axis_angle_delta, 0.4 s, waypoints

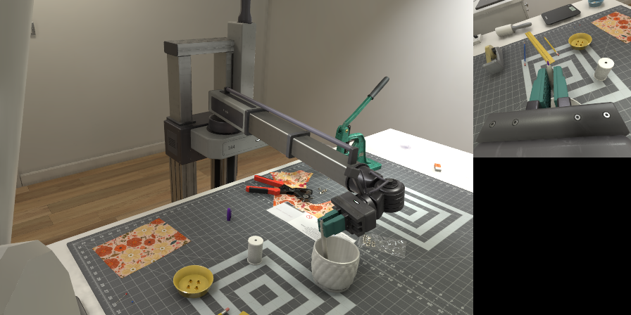R 851 -310 175, -25 -94 -24, -97 26 0, 9. Base. Camera 1274 -920 663, -71 57 -41, 62 78 3

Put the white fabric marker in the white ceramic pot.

position: 0.0 0.1 -3.7; rotation: -0.96 0.27 -0.01 1.0; gripper: 0.0
base: 0.0 0.0 0.0
